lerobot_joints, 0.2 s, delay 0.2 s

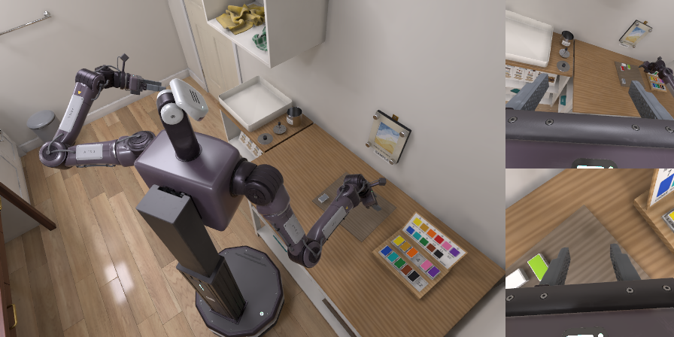R joints -14 28 20 96 -11 -68 -116, 431 -568 85, 27 -50 -82, -88 -48 0, 54. L joints 87 121 -56 121 -53 54 -78, 371 368 542, 57 -66 -48, -56 -75 36, 110. Torso joints 809. Base. Camera -377 -484 1260, 53 34 -78, 41 -90 -11
{"right_j1.pos": -13.9, "right_j2.pos": 28.4, "right_j3.pos": 20.5, "right_j4.pos": 96.2, "right_j5.pos": -11.3, "right_j6.pos": -68.2, "right_j7.pos": -116.3, "right_grip.pos": 49, "left_j1.pos": 87.4, "left_j2.pos": 121.3, "left_j3.pos": -56.5, "left_j4.pos": 120.7, "left_j5.pos": -53.5, "left_j6.pos": 54.2, "left_j7.pos": -77.7, "left_grip.pos": 100, "t1.pos": 808.6, "forward.pos": 0.0, "left.pos": 0.0, "turn_left.pos": 0.0}

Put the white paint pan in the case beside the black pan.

{"right_j1.pos": -3.9, "right_j2.pos": 28.4, "right_j3.pos": 11.6, "right_j4.pos": 91.3, "right_j5.pos": -18.9, "right_j6.pos": -61.3, "right_j7.pos": -124.4, "right_grip.pos": 49, "left_j1.pos": 87.4, "left_j2.pos": 121.4, "left_j3.pos": -56.4, "left_j4.pos": 120.8, "left_j5.pos": -53.5, "left_j6.pos": 54.3, "left_j7.pos": -77.6, "left_grip.pos": 100, "t1.pos": 808.4, "forward.pos": 0.0, "left.pos": 0.1, "turn_left.pos": 0.0}
